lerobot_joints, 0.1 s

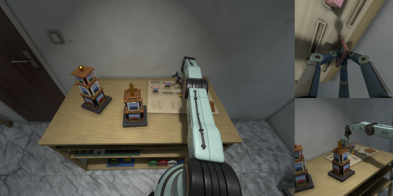R joints 43 80 22 8 47 -10, 600 -564 80, 36 -27 -89, 72 -53 45, 5, tips 0 -18 147, 7 3 146, -5 3 147. Torso joints 312. Base. Head -34 47. Camera 35 166 764, 56 -38 -74, -56 -83 0
{"j1.pos": 43.5, "j2.pos": 80.3, "j3.pos": 22.2, "j4.pos": 8.3, "j5.pos": 47.5, "j6.pos": -10.0, "grip.pos": 4, "thumb_x.pos": 0.0, "thumb_y.pos": -18.4, "thumb_z.pos": 146.8, "index_x.pos": 6.6, "index_y.pos": 3.1, "index_z.pos": 146.2, "middle_x.pos": -5.0, "middle_y.pos": 3.1, "middle_z.pos": 146.7, "t1.pos": 312.3, "forward.pos": 0.0, "left.pos": 0.0, "turn_left.pos": 0.0, "pan.pos": -34.0, "tilt.pos": 47.3}

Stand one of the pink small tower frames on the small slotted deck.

{"j1.pos": 43.5, "j2.pos": 79.6, "j3.pos": 22.2, "j4.pos": 7.9, "j5.pos": 49.1, "j6.pos": -9.7, "grip.pos": 0, "thumb_x.pos": 0.0, "thumb_y.pos": -7.4, "thumb_z.pos": 142.8, "index_x.pos": -5.4, "index_y.pos": -2.9, "index_z.pos": 139.2, "middle_x.pos": 8.0, "middle_y.pos": -3.9, "middle_z.pos": 138.7, "t1.pos": 312.2, "forward.pos": -0.1, "left.pos": -0.1, "turn_left.pos": 0.0, "pan.pos": -33.9, "tilt.pos": 47.3}
